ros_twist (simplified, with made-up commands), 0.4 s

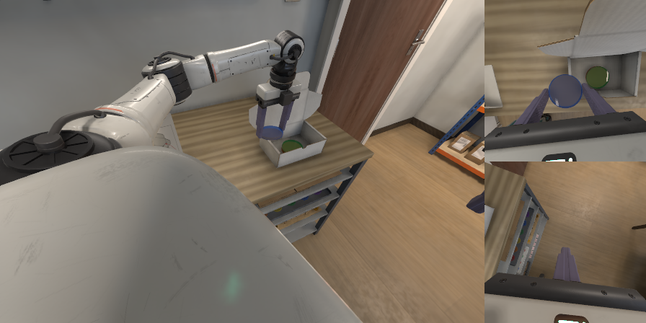R 580 -38 1060, 23 0 -97, -1 -100 0, 0. L 510 444 968, -2 6 -100, 99 -14 -3, 84. Base. Head 54 46. Camera 117 66 1363, 40 57 -72, 81 -58 0

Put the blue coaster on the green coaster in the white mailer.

right_twist: {linear: {x: 0.000, y: 0.000, z: 0.000}, angular: {x: 0.00, y: 0.00, z: 0.00}}
right_gripper: {position: 0.000}
left_twist: {linear: {x: 0.251, y: -0.041, z: -0.057}, angular: {x: 0.26, y: -0.10, z: -0.35}}
left_gripper: {position: 0.073}
cmd_vel: {linear: {x: 0.000, y: 0.000}, angular: {z: 0.000}}
head: {pan: 0.00, tilt: 0.00}
